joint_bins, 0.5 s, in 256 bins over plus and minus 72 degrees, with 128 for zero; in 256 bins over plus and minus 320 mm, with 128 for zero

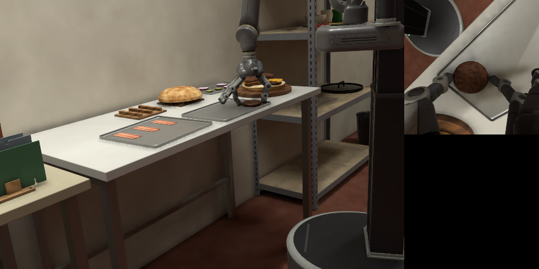R joints 4 40 -1 131 2 10 -34, 437 -32 877, 0 0 -100, 93 37 0, 82, tips 0 -54 175, 30 124 157, 0 52 178, -30 124 157. Torso joints 883. Base. Camera 98 1718 1252, 30 -91 -28, -95 -29 -8

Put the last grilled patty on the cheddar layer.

128 128 128 128 128 128 128 102 128 131 125 128 128 128 128 125 125 128 128 128 128 128 128 128
